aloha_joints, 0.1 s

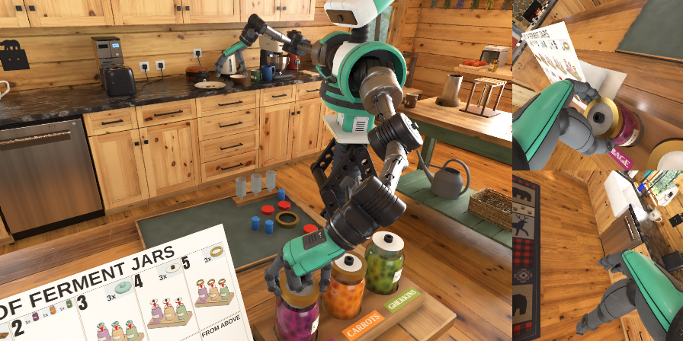R joints 93 64 -72 121 -110 89 -121, 432 -216 1273, 0 0 -100, 100 -7 0, 96, tips 15 -12 123, 21 106 124, 4 106 125, -13 107 122, -28 104 102. L joints 5 69 36 39 78 -78 -64, 274 771 1082, 0 0 -100, -100 4 0, 66, tips 16 -7 124, 24 -88 125, 6 -87 125, -10 -41 58, -21 -40 53. Torso joints 421. Base. Camera 371 1212 1547, -3 -89 -46, -100 3 1
[0.081, 1.200, 0.621, 0.675, 1.356, -1.370, -1.114, 0.69, 0.016, -0.007, 0.124, 0.024, -0.088, 0.125, 0.006, -0.087, 0.125, -0.010, -0.041, 0.058, -0.021, -0.040, 0.053, 1.624, 1.119, -1.263, 2.118, -1.921, 1.552, -2.116, 1.00, 0.015, -0.012, 0.123, 0.021, 0.106, 0.124, 0.004, 0.106, 0.125, -0.013, 0.107, 0.122, -0.028, 0.104, 0.102, 0.421, 0.000, 0.000, 0.000]

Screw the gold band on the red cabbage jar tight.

[0.183, 1.219, 0.532, 0.591, 1.376, -1.392, -1.206, 0.54, 0.016, -0.032, 0.121, 0.023, -0.076, 0.125, 0.007, -0.075, 0.123, -0.010, -0.041, 0.057, -0.021, -0.040, 0.052, 1.625, 1.115, -1.264, 2.117, -1.920, 1.554, -2.114, 1.00, 0.015, -0.012, 0.123, 0.021, 0.106, 0.124, 0.004, 0.106, 0.125, -0.013, 0.107, 0.122, -0.028, 0.104, 0.102, 0.420, 0.000, 0.000, 0.000]
